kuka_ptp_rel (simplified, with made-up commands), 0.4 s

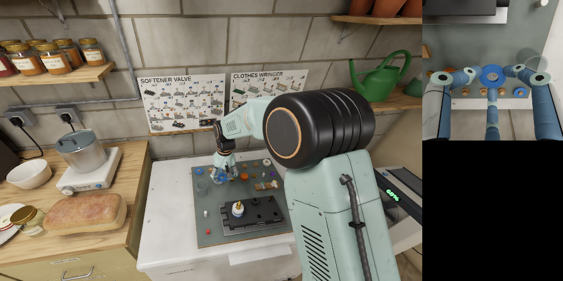R joints -9 29 95 -1 48 -51, 512 78 124, 2 0 -100, 50 87 1, 38, tips 0 -27 146, 24 13 146, -23 13 147. Torso joints 291. Base. Camera 56 197 704, 77 -12 -63, -15 -99 0

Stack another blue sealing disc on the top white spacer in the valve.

PTP_REL {A1 1.03, A2 -13.50, A3 16.87, A4 0.10, A5 -3.39, A6 -1.04}
GRIP(23.1)
